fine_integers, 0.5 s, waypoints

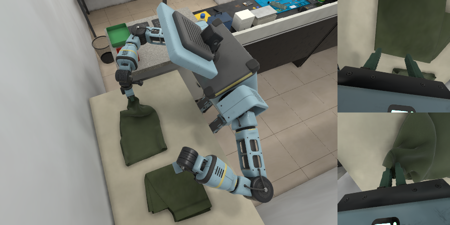R 518 -177 89, 0 6 -100, 0 100 6, 10. L 383 368 147, 0 -1 -100, 100 0 0, 60. Base. Camera 493 512 1041, -15 -46 -88, -93 36 -3
51790,-17709,8929,-44,-31377,-892,978,38347,36811,14692,22206,22100,-129,6001,0,0,0

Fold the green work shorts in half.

51781,-21284,5475,-51,-31383,-878,527,38339,36806,14697,22202,22091,-86,6001,-10,0,0
